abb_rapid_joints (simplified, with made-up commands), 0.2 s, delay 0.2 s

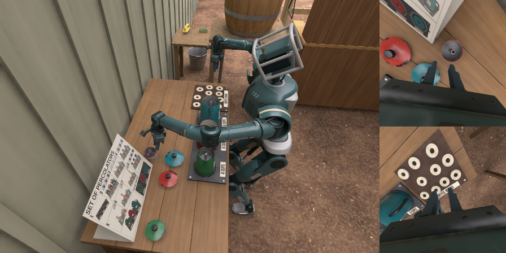R joints 126 91 -108 116 -82 107 -131, 329 -430 221, -1 0 -100, -39 -92 1, 26. L joints 95 26 -107 59 -87 75 -120, 631 231 104, 15 8 -99, 46 -89 -1, 29. Torso joints 370. Base. Camera 347 1012 1103, 8 -69 -72, -99 -12 0
T_ROB_R: MoveAbsJ [126.4,90.7,-108.2,115.9,-82.1,107.2,-130.7], v10, fine, tool0;
T_ROB_R: g_MoveTo 26.4;
T_ROB_L: MoveAbsJ [95.4,26.2,-107.4,58.8,-86.5,75.1,-120.0], v10, fine, tool0;
T_ROB_L: g_MoveTo 29.2;
Set_torso [370.2];
Set_base [0.0,0.0,0.0];

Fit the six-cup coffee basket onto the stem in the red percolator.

T_ROB_R: MoveAbsJ [126.4,90.7,-108.2,116.0,-82.0,107.2,-130.6], v10, fine, tool0;
T_ROB_L: MoveAbsJ [90.6,16.9,-105.6,39.6,-86.1,72.2,-135.1], v400, fine, tool0;
Set_base [0.0,-0.1,0.0];
